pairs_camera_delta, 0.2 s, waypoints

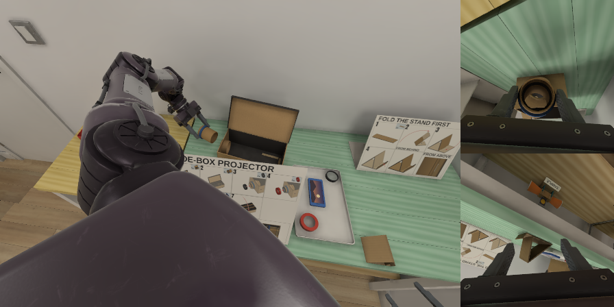R 508 409 573, -6 -36 93, -86 50 13, 76. L -124 -100 865, 58 71 41, 56 -71 43, 62. Base. Head 54 54. Camera 1499, 0 -59 -81

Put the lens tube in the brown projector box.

R: rotation rx=+0.1 ry=+0.0 rz=+0.0 | L: position x=-13 y=+23 z=+24 rotation rx=-6.1 ry=-8.0 rz=-5.9 grip=-3 | base forward=+0 left=+0 turn_left=+0.0 | head pan=-0.1 tilt=+0.0
